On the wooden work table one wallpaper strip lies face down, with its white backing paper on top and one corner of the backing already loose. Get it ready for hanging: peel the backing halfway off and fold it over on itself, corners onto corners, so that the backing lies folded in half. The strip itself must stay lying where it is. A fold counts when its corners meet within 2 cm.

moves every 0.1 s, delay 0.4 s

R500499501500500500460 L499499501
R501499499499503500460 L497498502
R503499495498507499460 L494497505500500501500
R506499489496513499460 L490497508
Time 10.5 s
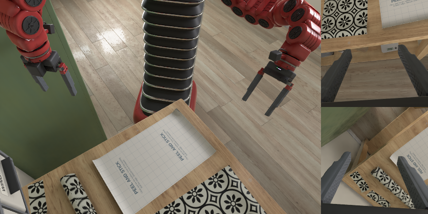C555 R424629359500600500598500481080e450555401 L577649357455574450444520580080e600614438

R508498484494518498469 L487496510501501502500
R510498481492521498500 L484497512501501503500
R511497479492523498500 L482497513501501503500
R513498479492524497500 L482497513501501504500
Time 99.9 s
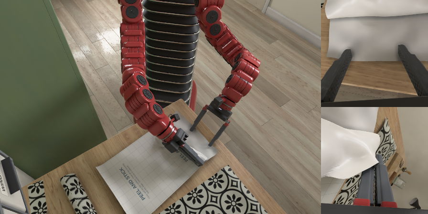C555 R534682321571554454558419493001e475647401 L538692352449568448429500570080e585665431

R466507481496510505500
R466504483496510504500
R468501484496510503500
R474501487497508503500
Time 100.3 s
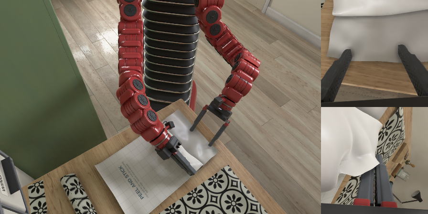C555 R526685314566554447560420494001e473645399 L538692352449568448429500570080e585665431

R480501491498507502500
R488500495
hold
hold
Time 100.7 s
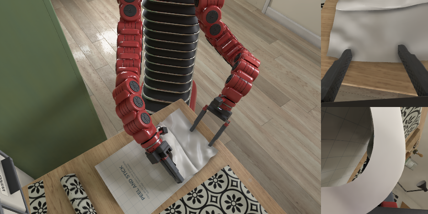C555 R515687308557554438563423491001e470646400 L538692352449568447429500570080e585665431

hold
hold
hold
hold
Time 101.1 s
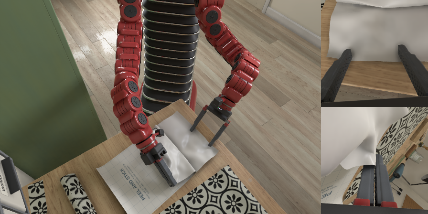C555 R510687306553554435564424488001e469647400 L538692352449568448429500570080e585665431

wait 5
R499499499
R494499498500503500500
R487499496500505500500
R478500495500509499500
R471500493500511499500
R466500494501513499500
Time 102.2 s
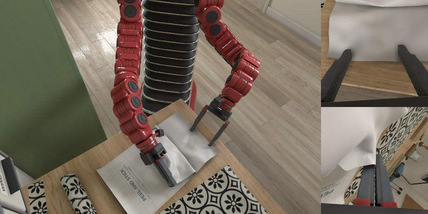C555 R510687306552554434564424488001e469647400 L538692352449568448429500570080e585665431

R465501496501513499500
R466502498501513499500
R470501499500511499500
R475499499500510499500
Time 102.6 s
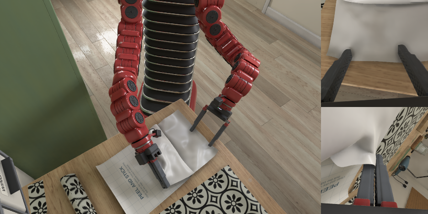C555 R502686304546554429561423481001e468649402 L538692352449568448429500570080e585665431

R480499499500508500500
hold
R493501500
hold
